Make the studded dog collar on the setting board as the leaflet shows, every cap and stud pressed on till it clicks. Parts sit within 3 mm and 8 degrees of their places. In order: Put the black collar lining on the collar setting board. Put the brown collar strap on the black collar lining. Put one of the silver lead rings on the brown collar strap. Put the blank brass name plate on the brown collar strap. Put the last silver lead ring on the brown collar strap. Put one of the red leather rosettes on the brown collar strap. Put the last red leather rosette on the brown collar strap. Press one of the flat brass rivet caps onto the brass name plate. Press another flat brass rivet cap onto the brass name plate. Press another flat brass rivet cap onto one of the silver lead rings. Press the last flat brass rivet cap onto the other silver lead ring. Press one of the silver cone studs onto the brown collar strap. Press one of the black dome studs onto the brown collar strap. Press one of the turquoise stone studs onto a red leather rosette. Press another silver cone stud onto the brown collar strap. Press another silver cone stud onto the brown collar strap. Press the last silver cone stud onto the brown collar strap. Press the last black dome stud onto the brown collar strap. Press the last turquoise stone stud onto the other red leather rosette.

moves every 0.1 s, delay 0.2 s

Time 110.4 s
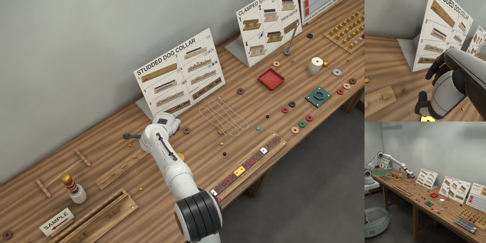C558 R478822437502600506525493597021t524537655i524596657m509561605r486557594l470555585e511710318

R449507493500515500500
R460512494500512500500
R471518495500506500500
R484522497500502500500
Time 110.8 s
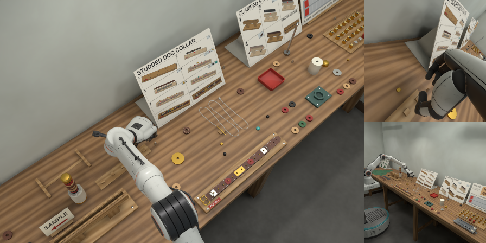C558 R455825434503600506546493589021t524537655i524596657m509561605r486557594l470555585e496722322

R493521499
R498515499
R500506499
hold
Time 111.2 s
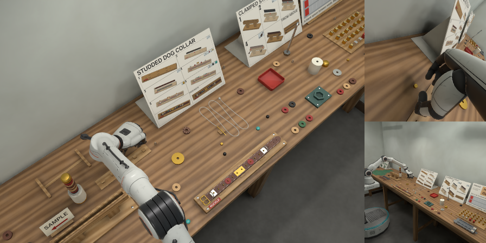C558 R449834433504600506549493587021t524537655i524596657m509561605r486557594l470555585e492728324

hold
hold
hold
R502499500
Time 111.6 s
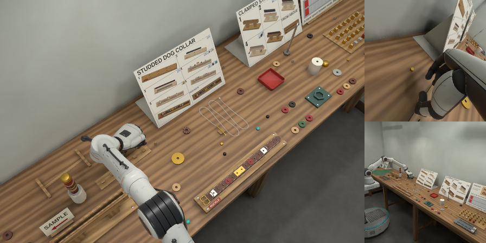C558 R449835433504600506549493587021t524537655i524596657m509561605r486557594l470555585e492728324

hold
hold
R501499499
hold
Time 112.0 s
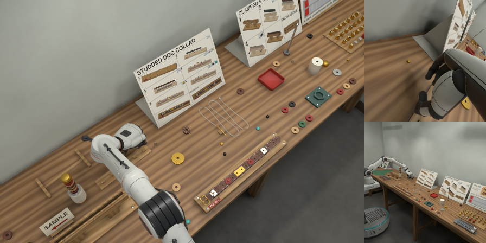C558 R449835433504600506549493587021t524537655i524596657m509561605r486557594l470555585e492727324

Rt500501500i500499500
R499496504t500505500i500495500
R497493512
R494493523t500504500i500494500
R492496533
R491499537t500502500i500497500
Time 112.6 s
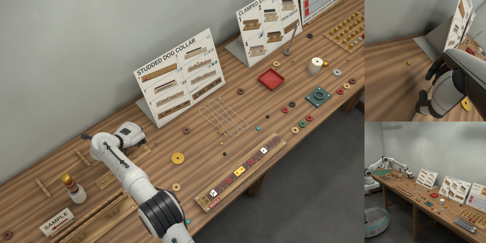C558 R448833437504600506549493587015t524541655i524592657m509561605r486557594l470555585e491732327

R492501532
R493502524t500502499
R494503520t500499499i500497499r500500499
R496504518t500501500i500499499r500500499
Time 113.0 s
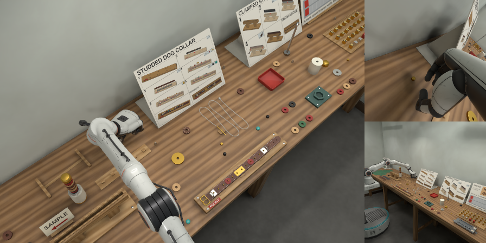C558 R444834451504600505549494587011t524543655i525590657m509561605r486557594l470555585e488750335

R498511511i500498499
R499516504i500500499r500500501
R500518500i500499500
R501514499i500500501
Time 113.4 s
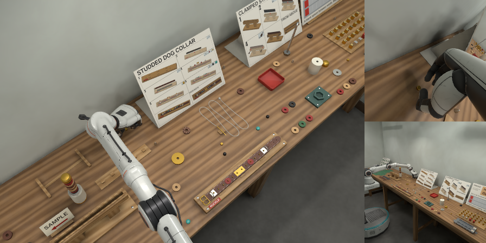C558 R442838458504600505549493587009t524544655i525589657m509561605r486557593l470555585e487764338

R501508499i500500501
hold
Ri500499499
hold
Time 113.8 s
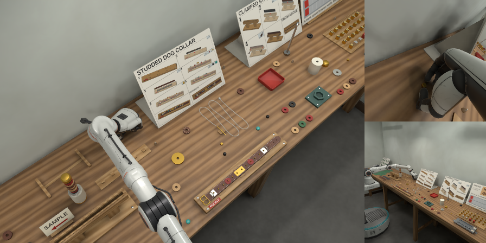C558 R442843458503600506549493587009t524545654i525589657m509561605r486557594l470555585e487765338

R501500500t500502500i500496499
R500499500t500504500i500495500
R500497500
R500497499t500503500i500495500
Rt501503501i501495500
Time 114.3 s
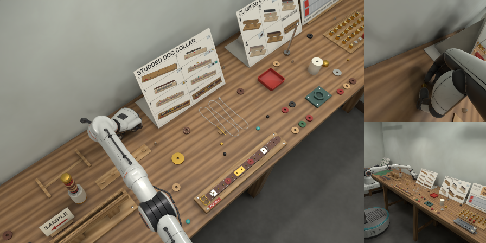C558 R442843458503600506549493587005t524547654i525586657m509561605r486557594l470555585e487766338

Rt500503500i501494499
Rt500503500i501494500
Rt500504500i500495500
Rt500500499i500499499r500500499
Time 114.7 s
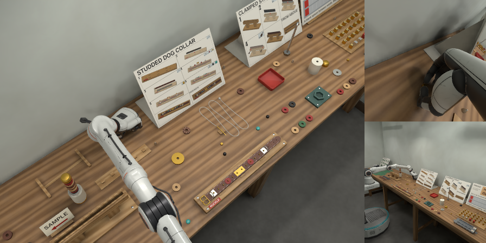C558 R442842458503600506549493587000t524551655i526580657m509561605r486557594l470555585e487766338

Rt501502498i501497497m500501498r500501497l500501498
Rm500500496r500500496l501500496
Rt500504499i500496499m500500495r500500496l501500496
Rt500505499i500496499m500500495r500500496l501501496
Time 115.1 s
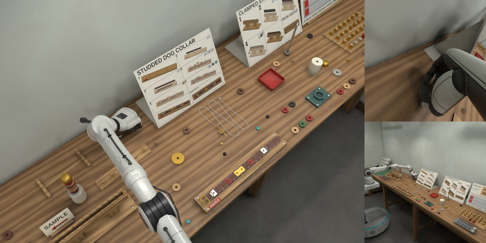C558 R442842458503600506549493587000t525551654i527578656m509562603r486557592l470556583e487766338

R501498499t500503499i500498499m500500496r500500496l501501496
R501491499m500500496r500501496l500501497
R501482499m500501497l500501498
R501474498r499502498
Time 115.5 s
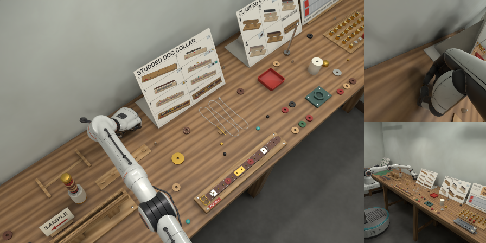C558 R442842458504600506549493587000t524551655i526578657m509562597r486557587l470556578e487766338

R503473497
R506473497
R509475496499499500500
R514477493499497500500
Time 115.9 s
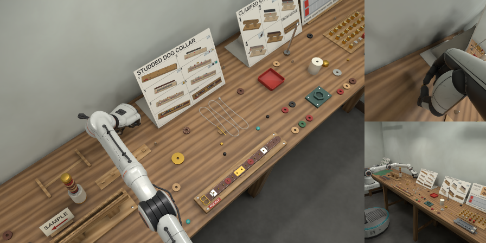C558 R442831458503600506549493587000t524551655i526578657m509563595r486558585l470558577e488758337

R518480491500494500500
R521481489500492500500
R526482487500491500500t501504498i501496498m500500499r500501499l500500499
R532482485500491500500m500500497r500501497l500501498
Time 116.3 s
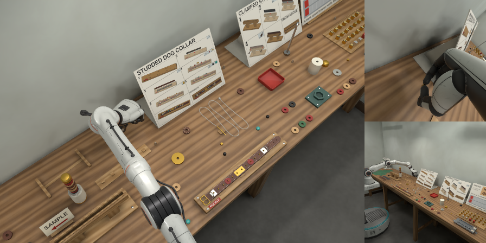C558 R449823455503600506543493590000t524551655i526578657m509563595r486559585l470558577e494738333

R538482482500490500500t501505498i501495498m500501496r500501497l500501497
R543482480499489500500t501506498r500501497
R548483478499488501500t501506497i501494497m500501498r500502498l500501498
R549487478500487500500t501507497m500500498r499502498
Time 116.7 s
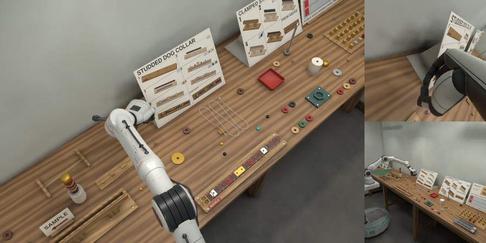C558 R463815449503600507528492596000t525551655i526578657m509563591r486559582l469559574e506717324

R550491477500486500500
R550495477499486500500
R547497479499487500500
R541498482499489500500
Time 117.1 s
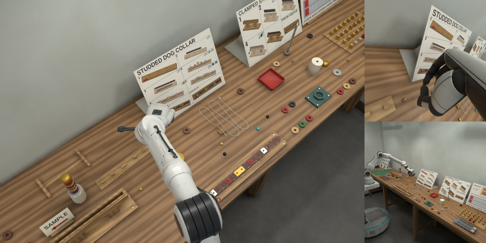C558 R484810439501600508508492599000t525552655i526578657m509564589r485561580l468559573e521703312

R537499484499490500500
R534500485499492500500
R529500487499493500500
R526499488499494500500
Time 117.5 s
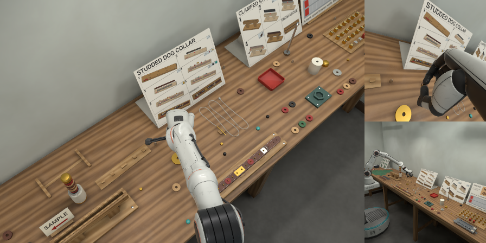C558 R501810431499600508491492599000t525552655i526578657m509564589r485561580l468559573e530697305

R525499489499494500500
R525500488499493500500
R525500488499493500500
R526500488500493500500
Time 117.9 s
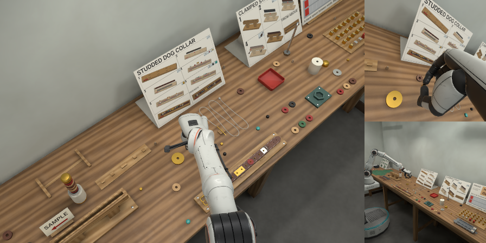C558 R514810426498600507480493598000t525552655i526578657m509564589r485561580l468559573e534695302

R527500488500492500500
R530502486499491499500
R534504484499490499500
R537507482500489500500
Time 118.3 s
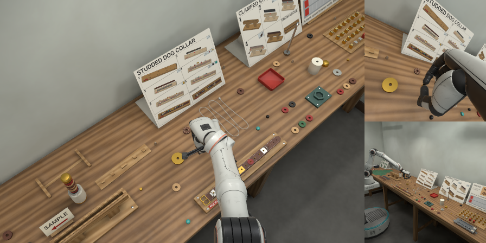C558 R524810421498600507470493595000t525552655i526578657m509564589r485561580l468559573e539694299

R542511481500488500500
R547515479499488500500
R547519478499487500500
R546521478499487500500
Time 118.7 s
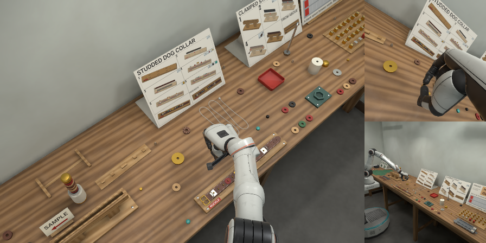C558 R541814414497600507455492589000t525552655i526578657m509564589r485561580l468559573e546695299

R543522480498486500500
R537521483498487499500
R525521488
R512518493499498500500
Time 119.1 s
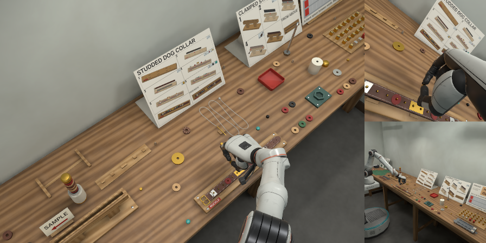C558 R560822406495600506438492578000t525552655i526578657m509564589r485561580l468559573e555699305

R503511497
Rt500505498i500495498
Rt500503499i500497499m500500502r500499501l501499501
Rm500499503r500499502l501499502
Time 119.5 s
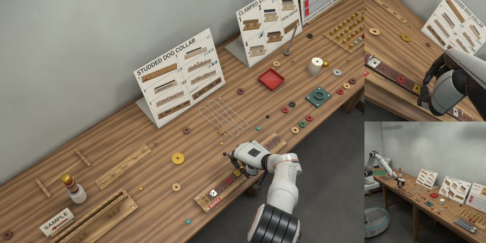C558 R565829403495600506435492576000t525552655i526578657m509564589r485561580l468559573e558701307

R499499499500500499500m500499504r500499503l501499503
Rl501499502
R498502497
R496506494
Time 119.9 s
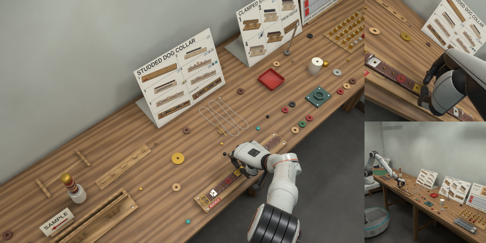C558 R565829403495600505435493576000t524552655i526578657m509562593r485560583l469558575e558701307

R495508494m500500502r500499501l501500501
R496507497
R498506499
R499506500
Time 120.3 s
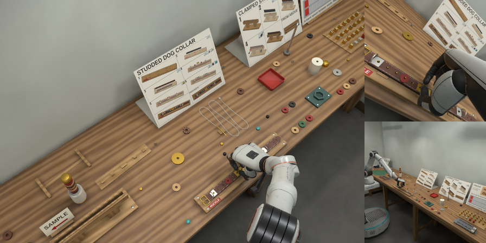C558 R563832402496600505435493576000t524552655i526578657m509562594r486559584l469558576e558701308

R499504500
hold
hold
R499504499t501505498i501495498m500500499l501500499
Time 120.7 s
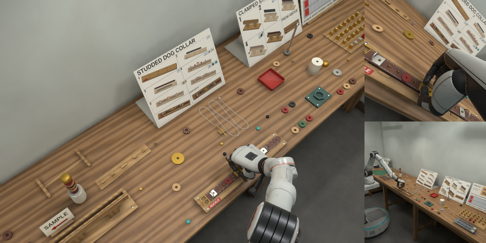C558 R563833402496600505435493576000t524551655i526578657m509562595r486559584l469558576e558702309

R500508499t501508496i501492496m500501498r500501498
R500510499t502511495i502490495m500501497r500501497l500501498
R500512499t502513495i502489495m500501497r500501497l500501498
R499512499i502488494m500501497r500501497l500501498
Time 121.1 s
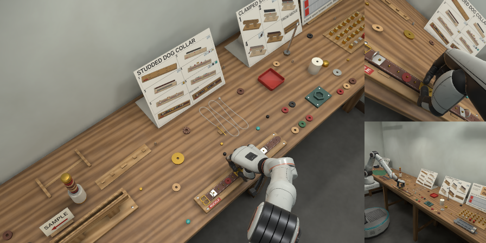C558 R563834402495600506435493576000t524551654i526578656m509563593r486559583l470558576e559702309

Rl500501498
Rr500501498
hold
R499511499t501510497i502491497
R499507499t500503499i500497499r500500501
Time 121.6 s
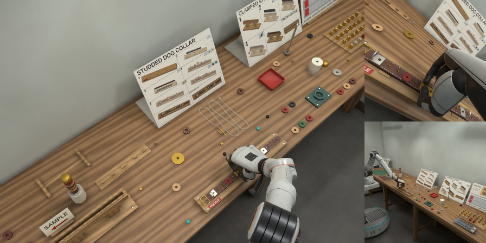C558 R563834402496600506435493576000t525551654i526578656m509564590r486561579l469559572e559702309

R499503499t500499500i500501500
Rt500498500
R500502499t500498500i500502500
Rt500497500i499503500
Rt500494501i499508500m500499502r500499502l500499502
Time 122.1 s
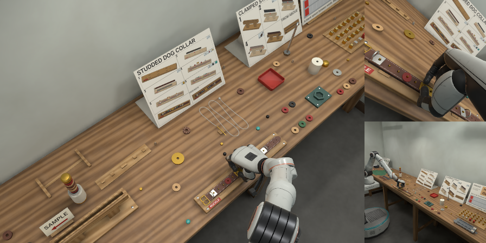C558 R563835402496600505435493576001t524549653i526579655m509564590r486561580l469559572e558702309

Ri499510501m500498507r500497505
Rt500497501i499506501m500499508r500499504l501497507
R499500499t500498501m500500509r500498509l501499504
Rt500500501m500500508l501498507
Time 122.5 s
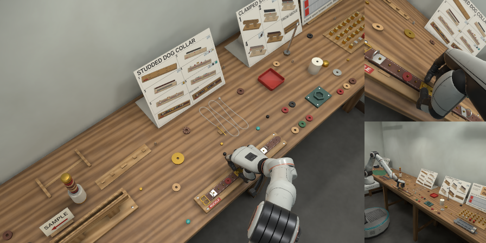C558 R563835402496600505435493576010t524544654i525588656m509562595r486558584l468558574e559702309

R499495499t500501500m500499505r500499507l501499506
R499486500m499500503l501498504
R499479503t500501500m499500502l501500502
R498478507m500500502
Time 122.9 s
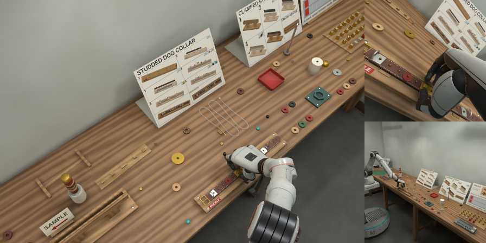C558 R563834402496600505435493576010t524544655i525589656m509562604r486557593l470556583e558701308

R494480517500498500500
R490485531500495500500
R488492541500494500500
R486495548500494500500
